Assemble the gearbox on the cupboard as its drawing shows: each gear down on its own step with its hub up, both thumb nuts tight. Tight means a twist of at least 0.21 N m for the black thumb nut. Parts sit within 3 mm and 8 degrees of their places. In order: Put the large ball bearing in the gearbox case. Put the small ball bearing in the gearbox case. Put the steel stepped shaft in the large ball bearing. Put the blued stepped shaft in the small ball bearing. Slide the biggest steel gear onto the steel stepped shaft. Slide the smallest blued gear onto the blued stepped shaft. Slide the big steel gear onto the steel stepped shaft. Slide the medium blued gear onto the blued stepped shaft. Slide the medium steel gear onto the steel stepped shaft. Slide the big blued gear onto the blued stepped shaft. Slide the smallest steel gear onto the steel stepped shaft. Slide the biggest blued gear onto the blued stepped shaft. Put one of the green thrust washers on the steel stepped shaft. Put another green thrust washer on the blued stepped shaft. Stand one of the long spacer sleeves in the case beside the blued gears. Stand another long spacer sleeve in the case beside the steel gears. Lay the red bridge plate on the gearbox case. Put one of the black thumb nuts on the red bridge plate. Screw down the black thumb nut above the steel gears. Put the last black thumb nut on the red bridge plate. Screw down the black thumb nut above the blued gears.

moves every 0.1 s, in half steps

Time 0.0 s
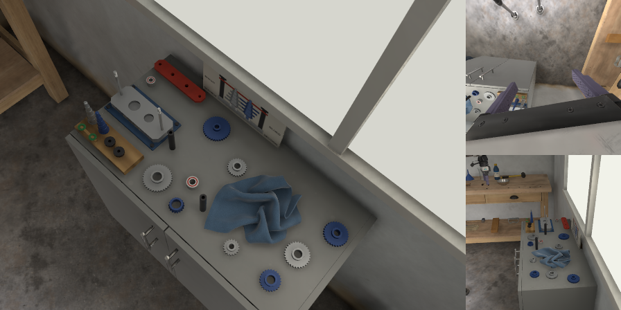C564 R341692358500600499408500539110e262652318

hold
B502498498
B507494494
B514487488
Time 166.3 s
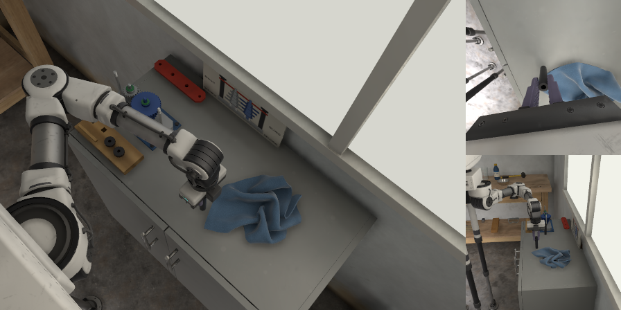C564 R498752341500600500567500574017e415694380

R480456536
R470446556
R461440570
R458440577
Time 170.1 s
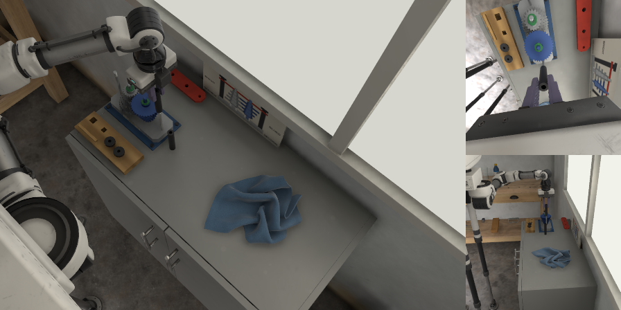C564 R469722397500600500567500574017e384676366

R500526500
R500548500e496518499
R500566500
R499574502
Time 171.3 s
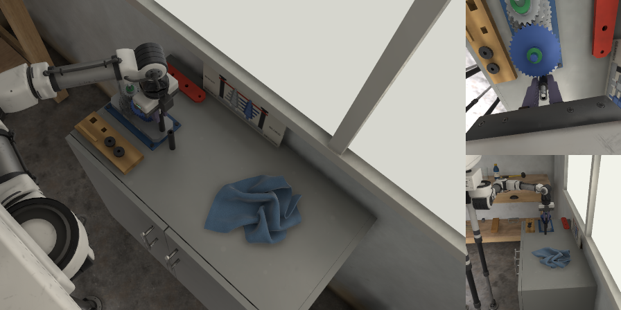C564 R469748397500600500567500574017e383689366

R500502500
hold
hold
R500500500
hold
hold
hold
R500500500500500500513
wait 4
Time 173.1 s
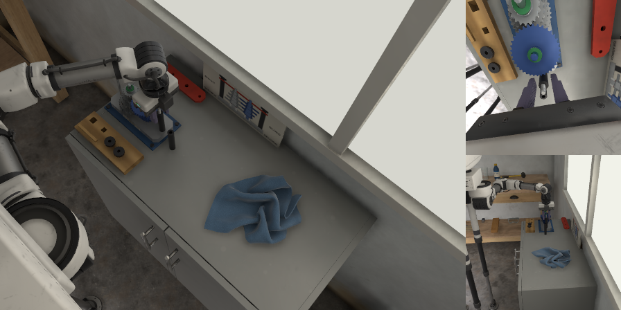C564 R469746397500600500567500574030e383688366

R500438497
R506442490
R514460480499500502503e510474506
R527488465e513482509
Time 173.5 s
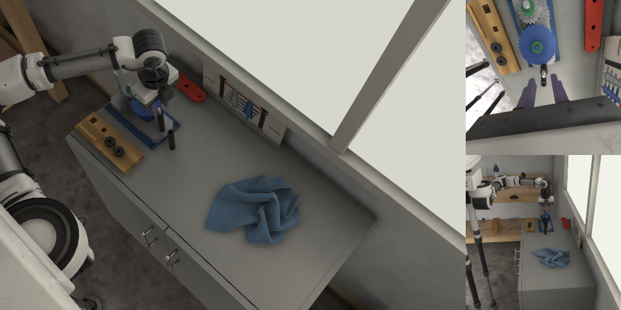C564 R470735395500600500567500574030e384682366

R533512455500500500504
R530538459
R521550473
R509548487
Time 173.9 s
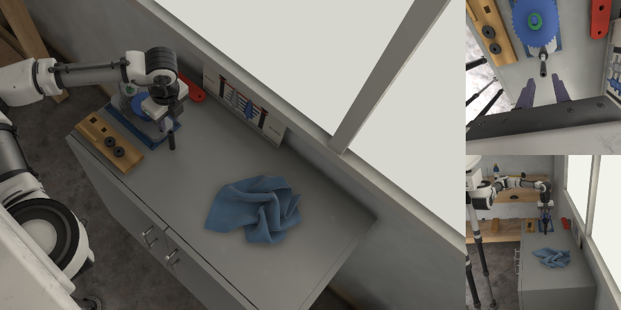C564 R476741387500600500567500574034e387685368

R504534495
R500516500
hold
hold
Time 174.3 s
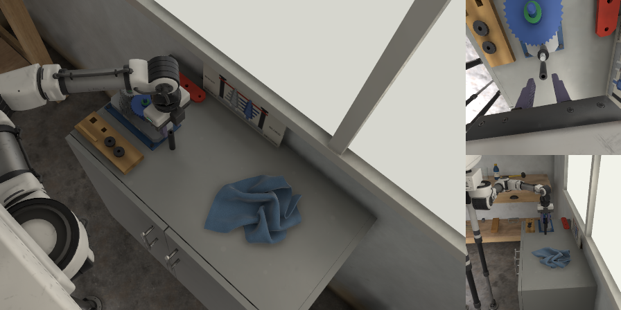C564 R476745386500600500567500574034e387687368

hold
hold
R500510500
R500520500
R500536500
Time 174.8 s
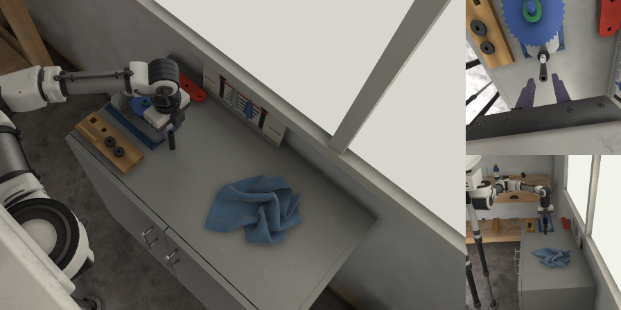C564 R476748386500600500567500574034e387689368

R500544500e498516499
R498540499
R498526499
R500514500
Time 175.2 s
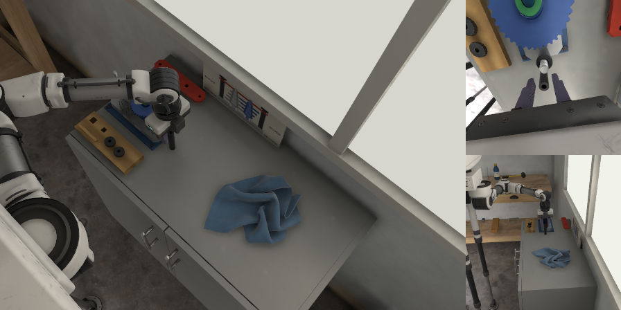C564 R476755386500600500567500574034e387692368

hold
R500500500
R500498500500500500466
hold
R500500500
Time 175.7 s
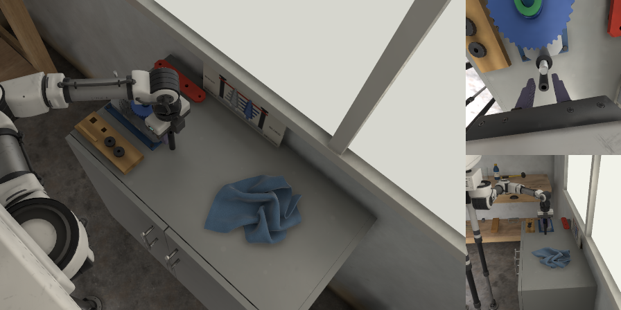C564 R476755386500600500567500574034e387692368

hold
hold
hold
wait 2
R500488500
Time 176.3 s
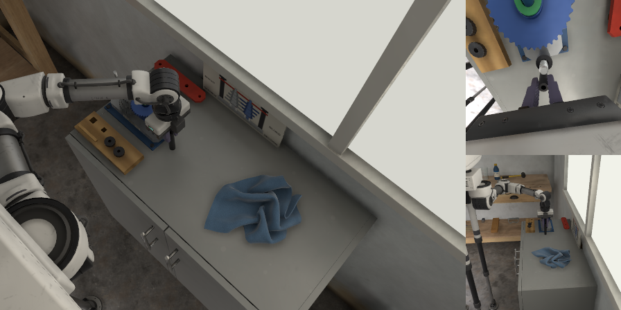C564 R476755386500600500567500574017e387692368

R500472500
R500446500
R500422500
R500404500
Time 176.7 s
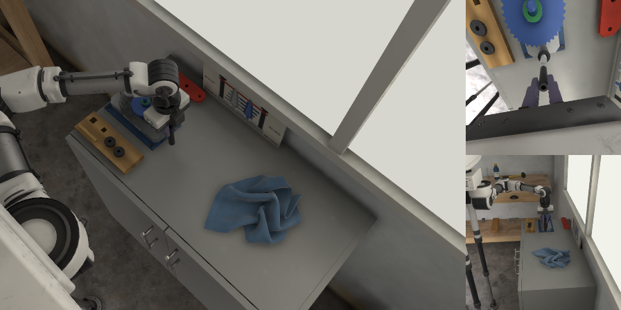C564 R476745386500600500567500574017e387688368

R496398502e497442497
R488396511e497442495
R479398521e491448489
R466410534e486460485
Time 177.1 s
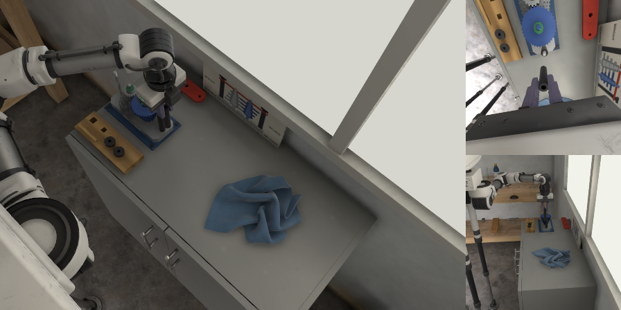C564 R474724389500600500567500574017e386676367

R452422546e478448476
R439440559e474444469
R433454566e477458472
R428468572e479484479
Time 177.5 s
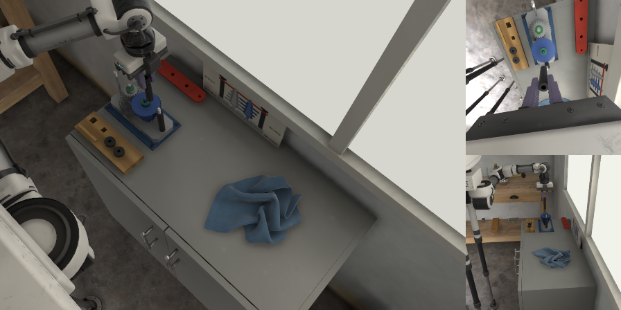C564 R464711399500600500567500574017e381667362

R426478574e483498486
R425486575e488500490
R425496572e492484488
R431512568e493482489
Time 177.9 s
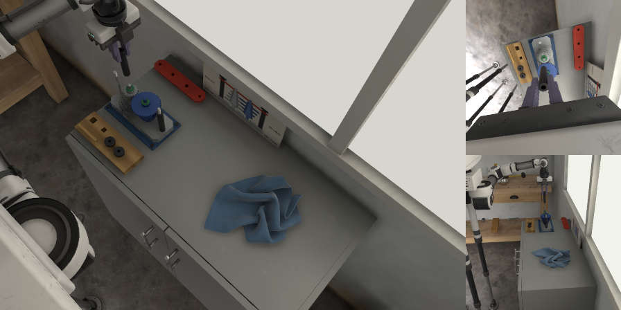C564 R447707416500600499567501574017e379665359

R442528558502502501500e495498496
R462542538e494516500
R482546518
R493536508
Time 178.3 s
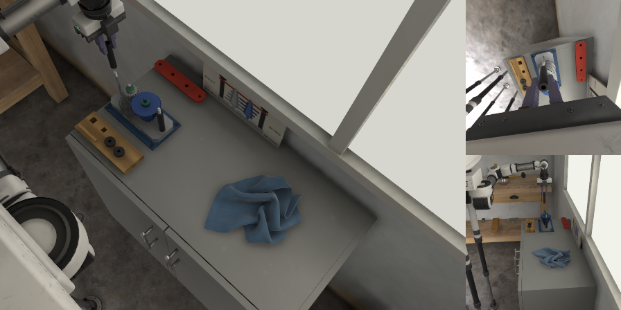C564 R438714425500600499568501573017e377667359

R499522502
R500512500
R500508500
hold
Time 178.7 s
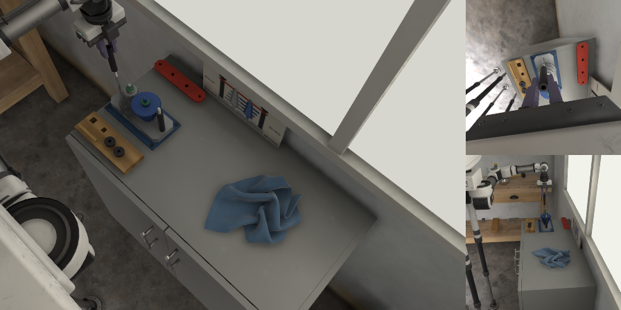C564 R438718425499600500568501573017e377669359

hold
R501498498
hold
hold
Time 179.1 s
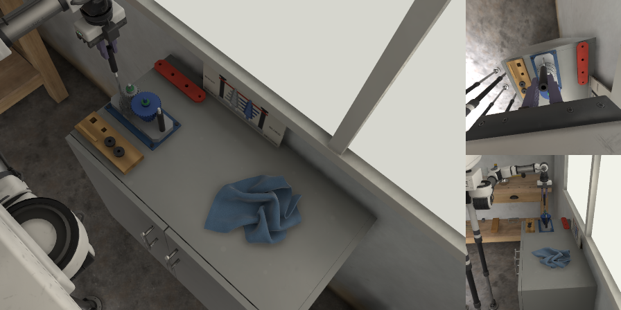C564 R438718425499600500568501573017e377670359

hold
R500500500
R500502500
R499504502
R500506500
R500508500
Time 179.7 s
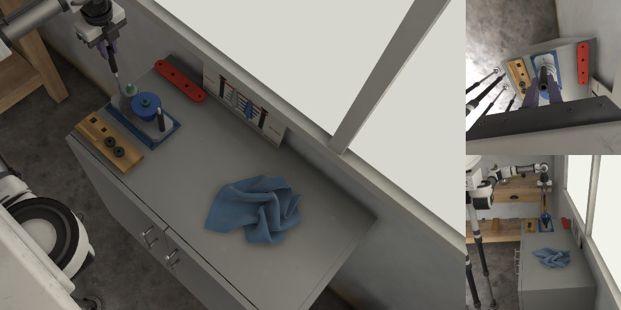C564 R438719425499600500568501573017e377670359

R500510500
R500510500
R500508500
R500506500
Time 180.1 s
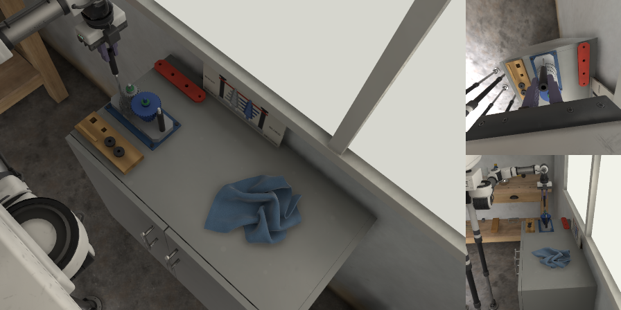C564 R438721425499600500568501573017e377671359

hold
hold
hold
R500510500
R500526500e497504497
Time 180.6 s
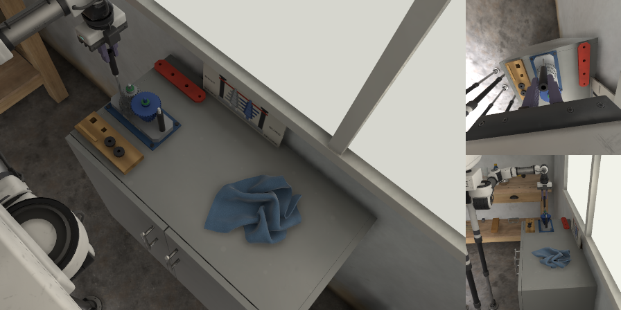C564 R438722425499600500568501573017e377672359

R500548500
R500564500
R500574500
R500576500
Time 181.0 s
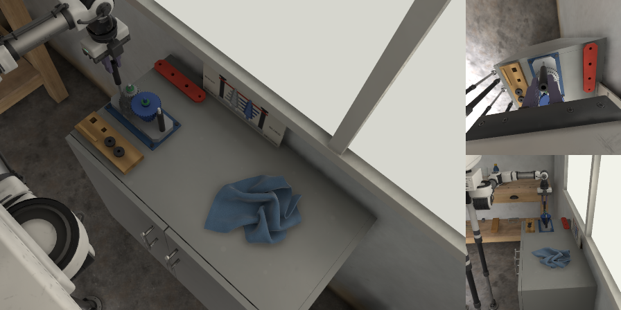C564 R438735425499600500568501573017e376678359

R500564500e497528500
R500550500
R500532500
R500520500
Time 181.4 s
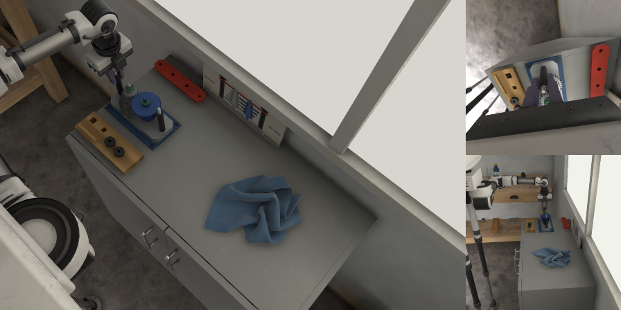C564 R438746425500600500568501573017e376683360

R500510500
R498506499500498500500
hold
hold
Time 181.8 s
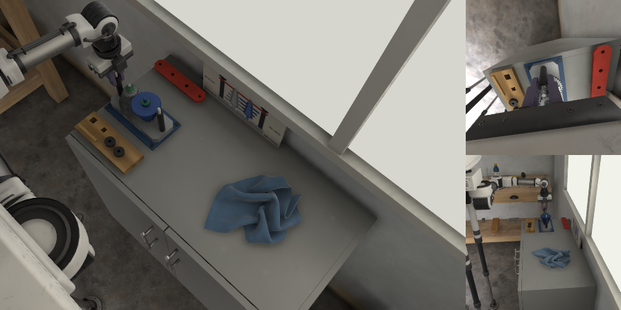C564 R438748425500600500567500574017e376684359

hold
R500500500500500500513
hold
hold
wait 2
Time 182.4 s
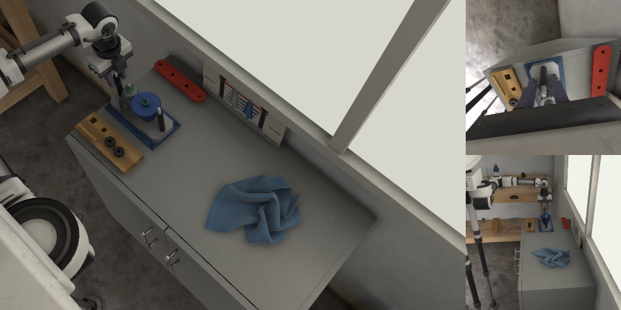C564 R438748425500600500567500574030e375684359

hold
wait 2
R500490500
R500476500
R500464500
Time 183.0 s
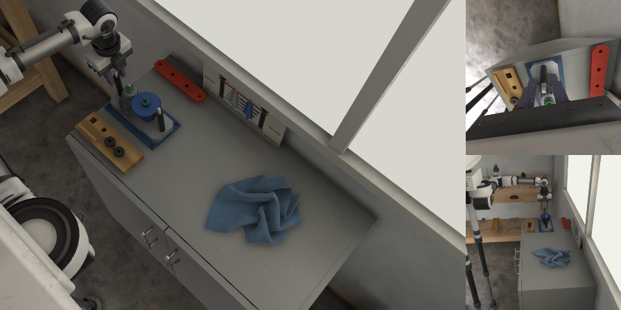C564 R438745425500600500567500574030e375683359

R501458498
R506450502e504468501
R513444503
R526452509
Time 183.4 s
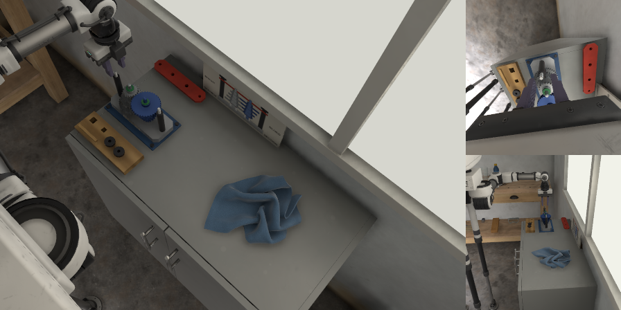C564 R439736426500600500567500574030e376677360

R541470514504500495508
R557494523512502489500
R569516527520502483514e509524511
R579536531521500481500e514536515
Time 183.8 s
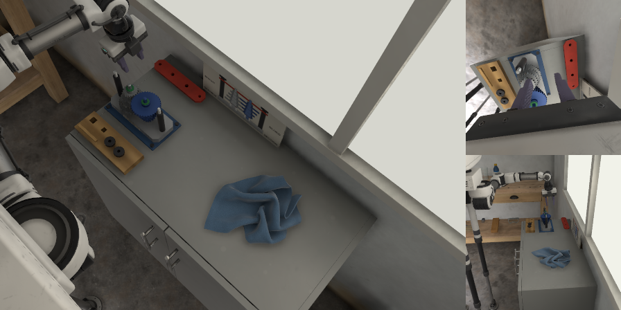C564 R452734430508599509567487573044e380679363

R583548532521500481508e518540516
R585558533523500480500e520548517
R580560532523502480500
R572560527520500483500
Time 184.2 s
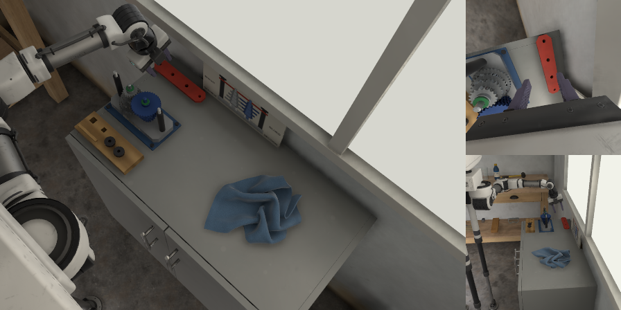C564 R468744436520595522565470570052e384688366

R558568521512500489500
R539568515507500495500
R523562510503500497503e518530507
R510544506501500498500
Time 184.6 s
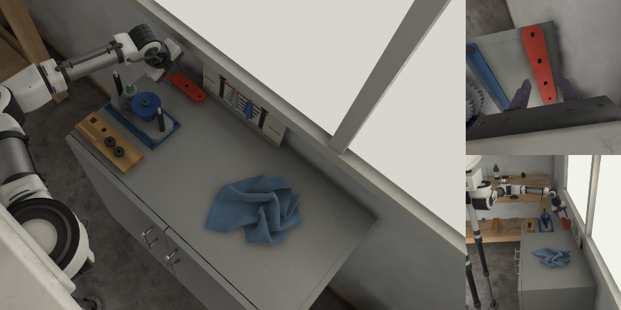C564 R477759439526593527563463568052e389697369

R505528504
R502514501
hold
hold
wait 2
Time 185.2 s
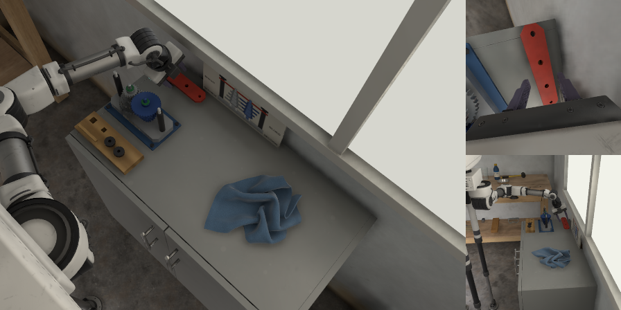C564 R477761440526593527563463568055e390699369

R503508503
R505518507
R508530509500498500500
R508536509499498502500
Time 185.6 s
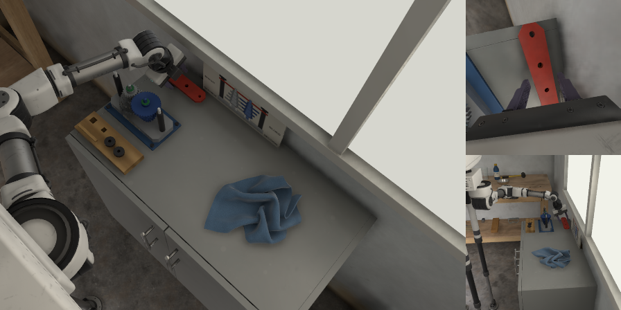C564 R479766441525593528563463568055e392701369

R509528505491498508500
R505516504484500515500
R503508503481500516500
R502506501484500513500
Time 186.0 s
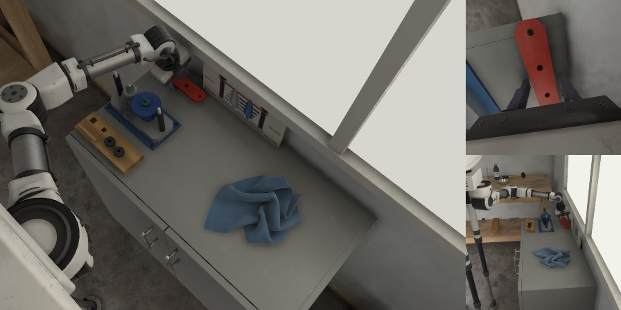C564 R479769442516597517565476572055e400701373

hold
hold
hold
R500500500500500500460
R501500498500500500460
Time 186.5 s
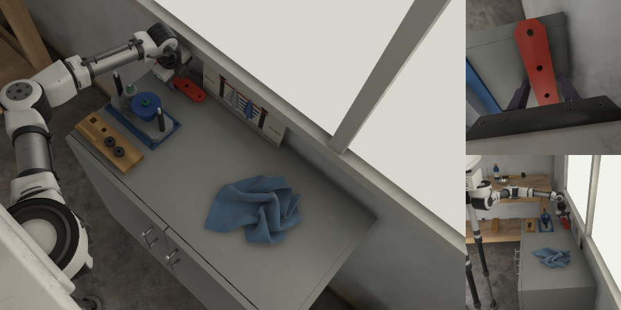C564 R479770442514598515566479572055e402700375

R501500498500500500460
hold
R499500502500500500490
R499500502500500500490
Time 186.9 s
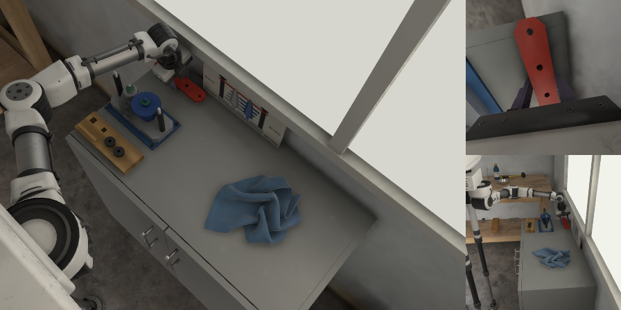C564 R480769442514598515566479572044e402700375

R500500500500500500490
hold
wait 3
R492496491e493490499
R484490481
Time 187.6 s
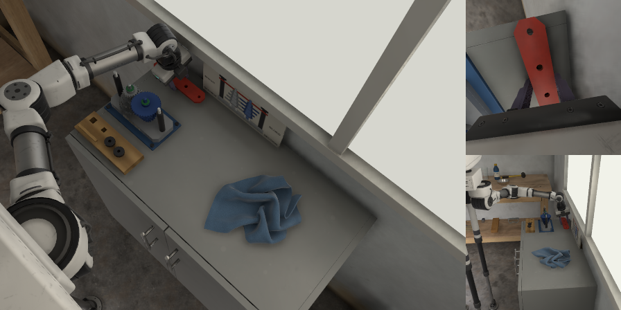C564 R479769441514598515566479572044e401700374

R477482475
R474476472
R480456477
R486438483
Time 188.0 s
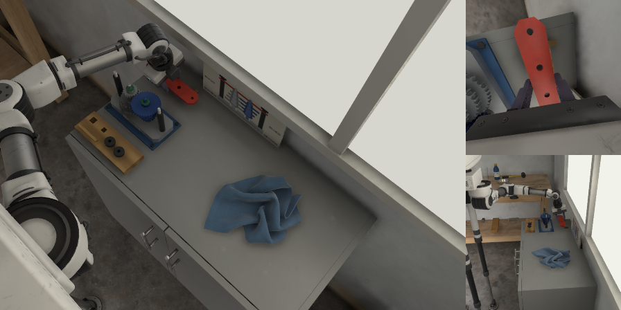C564 R474762436515598516566479572044e394697371

R481418476499500502500e472454489
R472410462e457444479
R461408451
R454414443
